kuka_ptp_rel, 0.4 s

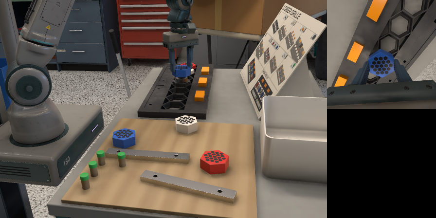R joints -34 23 11 101 -5 56 99, 428 328 922, 0 -1 -100, -80 -60 1, 53. Torso joints 426. Camera 624 -800 1276, -21 89 -41, 98 21 -5

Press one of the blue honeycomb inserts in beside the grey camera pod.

PTP_REL {A1 -6.11, A2 7.75, A3 1.65, A4 -10.33, A5 -2.68, A6 2.75, A7 12.03}
GRIP(43.0)
